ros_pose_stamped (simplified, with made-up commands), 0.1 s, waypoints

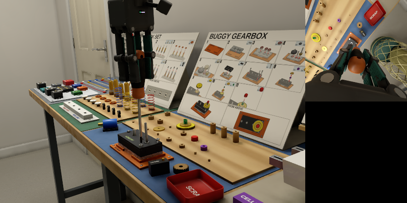R 674 -110 202, 0 0 -100, -100 -2 0, 30. Camera 213 -556 291, 73 64 -24, 65 -76 -6
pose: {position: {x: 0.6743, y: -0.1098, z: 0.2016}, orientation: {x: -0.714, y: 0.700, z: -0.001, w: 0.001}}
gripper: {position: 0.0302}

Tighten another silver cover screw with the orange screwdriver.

pose: {position: {x: 0.6740, y: -0.1093, z: 0.2022}, orientation: {x: -0.901, y: 0.434, z: 0.000, w: 0.002}}
gripper: {position: 0.0209}
